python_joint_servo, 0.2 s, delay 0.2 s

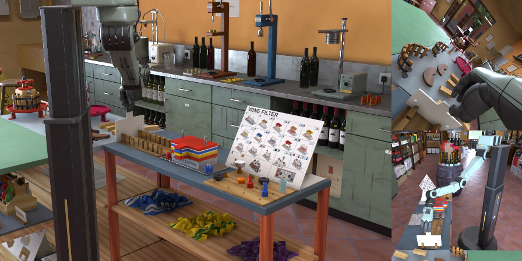R joints -90 53 43 26 -59 -53, -3 809 188, 5 19 -98, -69 72 11, 17, tips 19 38 149, 30 74 150, 8 74 150, -13 49 79. Torso joints 699. Base. Camera 353 -1784 763, 0 96 -27, 100 0 -1
arm.servo_j([-1.564, 0.917, 0.747, 0.459, -1.031, -0.925])
arm.gripper.move(0.017)
arm.move_thumb(0.019, 0.038, 0.149)
arm.move_index(0.030, 0.074, 0.150)
arm.move_middle(0.008, 0.074, 0.150)
arm.move_ring(-0.013, 0.049, 0.079)
torso.move(0.699)
base.move(0.000, 0.000, 0.000)

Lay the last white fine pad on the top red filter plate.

arm.servo_j([-1.561, 0.908, 0.729, 0.477, -0.995, -0.948])
arm.move_middle(0.008, 0.073, 0.149)
arm.move_ring(-0.014, 0.049, 0.079)
